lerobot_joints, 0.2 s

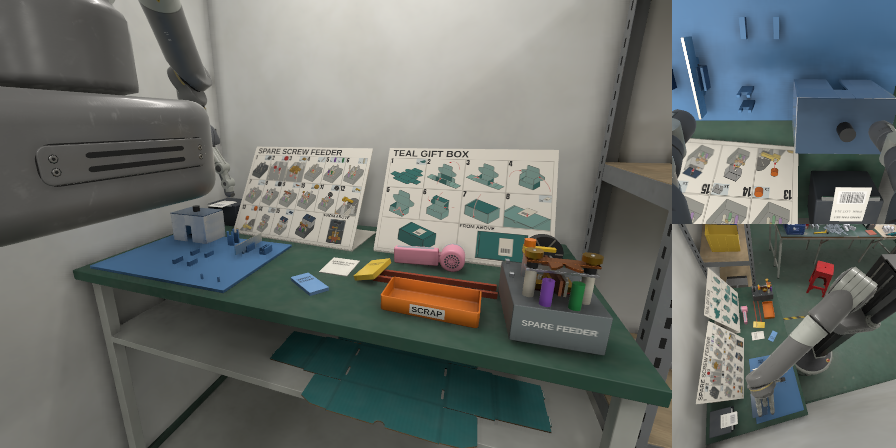R joints -41 53 -8 75 -9 61 -76, 600 391 975, 1 0 -100, -1 100 0, 146, tips 0 -86 176, 30 124 157, 0 83 179, -30 122 160. Torso joints 871. Base. Camera -98 -325 1130, 87 40 -27, 42 -91 -1
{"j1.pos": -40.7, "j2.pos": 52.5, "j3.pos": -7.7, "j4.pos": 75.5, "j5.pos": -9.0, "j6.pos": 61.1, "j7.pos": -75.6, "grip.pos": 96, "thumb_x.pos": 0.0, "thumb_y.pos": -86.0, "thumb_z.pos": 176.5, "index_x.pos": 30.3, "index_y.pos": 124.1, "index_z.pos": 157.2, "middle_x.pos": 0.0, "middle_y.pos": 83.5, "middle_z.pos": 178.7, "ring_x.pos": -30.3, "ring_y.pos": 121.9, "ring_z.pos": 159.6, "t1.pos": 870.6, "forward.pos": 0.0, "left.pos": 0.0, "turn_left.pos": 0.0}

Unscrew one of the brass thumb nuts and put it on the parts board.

{"j1.pos": -40.2, "j2.pos": 49.8, "j3.pos": -9.5, "j4.pos": 81.0, "j5.pos": -6.4, "j6.pos": 58.2, "j7.pos": -71.4, "grip.pos": 85, "thumb_x.pos": 0.0, "thumb_y.pos": -76.2, "thumb_z.pos": 175.9, "index_x.pos": 30.3, "index_y.pos": 124.7, "index_z.pos": 156.8, "middle_x.pos": 0.0, "middle_y.pos": 72.8, "middle_z.pos": 178.1, "ring_x.pos": -30.3, "ring_y.pos": 124.5, "ring_z.pos": 157.6, "t1.pos": 870.8, "forward.pos": 0.0, "left.pos": 0.0, "turn_left.pos": 0.0}
